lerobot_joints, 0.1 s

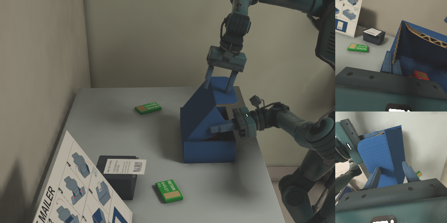R joints 103 2 -99 83 89 -82 -9, 483 64 221, 26 -2 -97, 97 0 26, 59. L joints 52 40 -97 116 -33 -86 106, 499 144 116, 99 7 -15, 8 -100 5, 2. Torso joints 411. Base. Camera 659 1462 850, -1 -89 -45, -100 2 -1
{"right_j1.pos": 103.2, "right_j2.pos": 1.9, "right_j3.pos": -99.4, "right_j4.pos": 82.7, "right_j5.pos": 89.3, "right_j6.pos": -81.8, "right_j7.pos": -9.0, "right_grip.pos": 54, "left_j1.pos": 51.8, "left_j2.pos": 40.1, "left_j3.pos": -97.1, "left_j4.pos": 116.2, "left_j5.pos": -33.5, "left_j6.pos": -85.6, "left_j7.pos": 106.0, "left_grip.pos": 2, "t1.pos": 411.0, "forward.pos": 0.0, "left.pos": 0.0, "turn_left.pos": 0.0}

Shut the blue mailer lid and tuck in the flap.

{"right_j1.pos": 99.8, "right_j2.pos": 0.8, "right_j3.pos": -100.7, "right_j4.pos": 79.0, "right_j5.pos": 88.7, "right_j6.pos": -80.7, "right_j7.pos": -11.5, "right_grip.pos": 54, "left_j1.pos": 52.1, "left_j2.pos": 40.0, "left_j3.pos": -96.6, "left_j4.pos": 116.3, "left_j5.pos": -32.2, "left_j6.pos": -85.8, "left_j7.pos": 105.3, "left_grip.pos": 0, "t1.pos": 410.9, "forward.pos": 0.0, "left.pos": 0.1, "turn_left.pos": 0.0}
